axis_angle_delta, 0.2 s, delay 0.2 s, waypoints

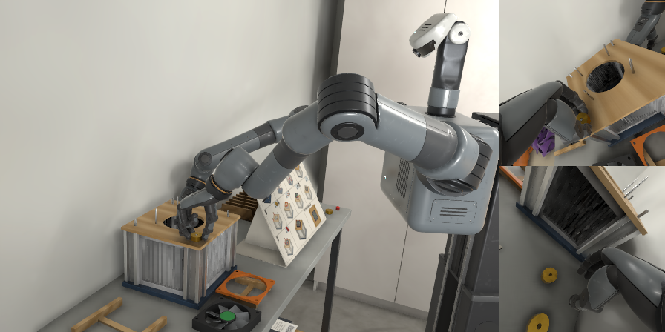R 671 -308 46, 8 -11 -99, 42 90 -7, 43, tips 17 17 124, 26 77 125, 6 77 124, -13 40 67. L 604 26 195, -1 0 -100, -94 34 1, 20, tips 18 -27 123, 25 -63 125, 6 -65 124, -13 -41 59. Base. Camera 501 1084 697, -1 -96 -29, -100 0 6

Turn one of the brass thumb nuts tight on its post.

right position: -0.1 0.0 0.1; gripper: 4.4; thumb: 0.0 -0.1 0.0; index: 0.0 0.0 0.0; middle: 0.0 -0.1 0.0; ring: 0.0 0.0 0.0
left position: 0.3 0.4 0.1; rotation: -0.02 -0.03 -1.00 16.0; gripper: 0.6; thumb: 0.0 -1.1 -0.3; index: -0.1 0.6 -0.2; middle: 0.0 0.5 -0.2; ring: 0.0 -0.2 -0.3
